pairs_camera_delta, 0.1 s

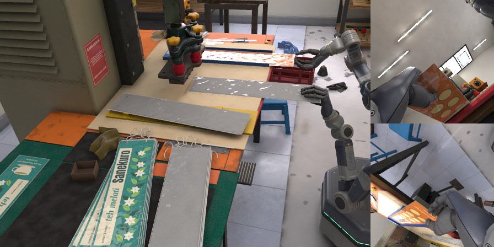R 537 -319 1695, -97 -14 18, 0 79 61, 13, tips 15 33 124, 21 60 125, 4 61 125, -12 62 121, -28 63 109. L 495 -133 1486, -93 -33 18, -19 83 53, 0, tips 15 -41 124, 20 -53 125, 4 -52 124, -12 -50 122, -28 -49 109. Base. Camera 1580, -9 -80 -59

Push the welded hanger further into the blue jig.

R: position x=-36 y=-3 z=+9 rotation rx=+0.4 ry=+2.2 rz=+1.9 grip=+1 thumb thumb_x=+0 thumb_y=+0 thumb_z=+0 index index_x=+0 index_y=+1 index_z=+0 middle middle_x=+0 middle_y=+0 middle_z=+0 ring ring_x=+0 ring_y=+0 ring_z=+0 little little_x=+0 little_y=+0 little_z=+0 | L: position x=+0 y=-1 z=+0 rotation rx=+0.0 ry=-0.1 rz=+0.1 grip=+1 thumb thumb_x=-1 thumb_y=-13 thumb_z=-5 index index_x=+0 index_y=+9 index_z=-4 middle middle_x=+0 middle_y=+2 middle_z=-1 ring ring_x=+0 ring_y=+1 ring_z=+0 little little_x=+0 little_y=+0 little_z=+0 | base forward=+0 left=+0 turn_left=+0.0
